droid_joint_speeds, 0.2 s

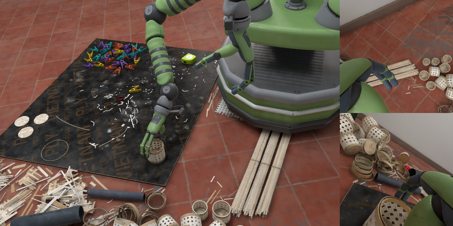R joints 84 94 48 100 -14 -40 -85, 564 -448 69, 28 -7 -96, 94 -19 28, 116, tips 15 -25 142, 23 107 144, 6 106 144. L joints -18 55 31 74 134 -75 -21, 637 -151 565, 15 -57 -81, 11 -81 58, 112, tips 15 22 143, 23 -105 144, 6 -105 144. Torso joints 17. Camera 1305 38 1101, -64 -34 -69, -37 92 -11

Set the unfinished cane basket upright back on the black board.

[0.01, -0.32, 0.09, 0.40, 0.32, -0.17, -0.09, 0.01, 0.000, 0.000, 0.000, 0.000, 0.000, 0.000, 0.000, 0.000, 0.000, 0.00, 0.00, 0.00, 0.00, 0.00, 0.00, 0.00, 0.05, 0.000, 0.000, 0.000, 0.000, 0.000, 0.000, 0.000, 0.000, 0.000, 0.001]
